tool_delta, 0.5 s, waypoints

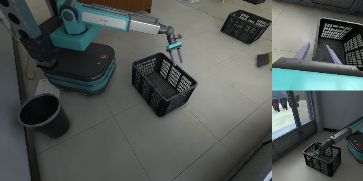R 392 733 910, 37 73 -57, -84 0 -54, 70. Camera 1032, 4 78 63, 100 -5 0

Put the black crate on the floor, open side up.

R495492504499500501497
